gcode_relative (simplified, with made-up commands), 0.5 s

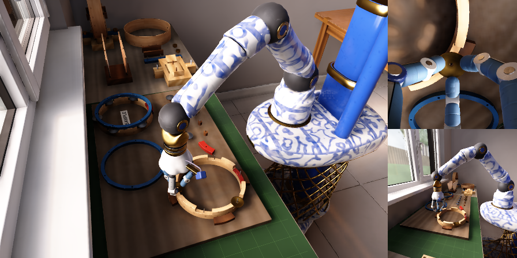R 551 193 79, 0 0 -100, 100 1 0, 22, tips 0 -18 146, 17 9 145, -16 10 145. Base. Camera 667 697 758, -23 -71 -67, -95 30 1

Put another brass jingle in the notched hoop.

G91 G1 X0.1 Y0.4 Z-11.1 A0.0 B0.0 C0.0 S18.7
